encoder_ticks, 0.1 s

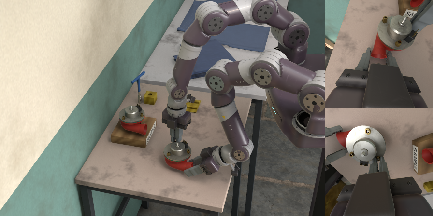R joints -12 49 36 77 0 17 -49, 455 -103 77, 2 0 -100, 87 -49 1, 9. L joints -34 79 25 101 10 -77 5, 408 2 26, 74 -29 -61, -37 -93 0, 46. Torso joints 841. Base. Camera 506 1337 1269, 0 -81 -59, -100 2 -3
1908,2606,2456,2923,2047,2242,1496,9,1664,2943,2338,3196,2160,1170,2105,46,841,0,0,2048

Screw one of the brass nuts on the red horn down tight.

1910,2610,2452,2916,2057,2256,1418,24,1663,2942,2337,3196,2164,1176,2107,38,841,0,0,2048
